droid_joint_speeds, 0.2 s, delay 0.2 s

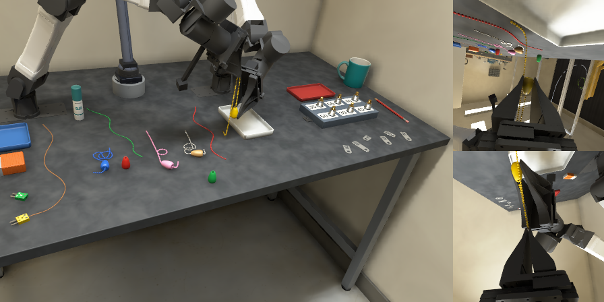R joints 49 30 65 34 53 -26, 349 173 200, -6 86 -51, -100 -7 0, 3. L joints -1 -21 151 -1 40 -33, 344 191 81, 51 -76 -41, 83 56 0, 19. Camera 1101 -306 582, -69 44 -57, 46 88 12

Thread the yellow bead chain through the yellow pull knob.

[0.00, 0.00, 0.00, 0.00, 0.00, 0.00, 0.97, 0.00, -0.06, 0.00, 0.04, 0.02, 0.02, 0.77]
